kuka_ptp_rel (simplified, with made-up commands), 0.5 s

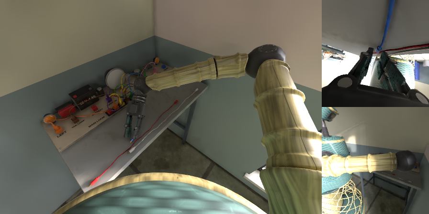R joints 99 17 69 107 -28 -71 79, 446 148 39, -80 18 -57, -22 -98 1, 22. Torso joints 570. Base. Camera 130 2 567, 68 2 -74, 3 -100 0

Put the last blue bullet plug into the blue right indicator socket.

PTP_REL {A1 -0.92, A2 -0.03, A3 -0.06, A4 -0.33, A5 -0.72, A6 0.02, A7 -0.18}
GRIP(0.4)
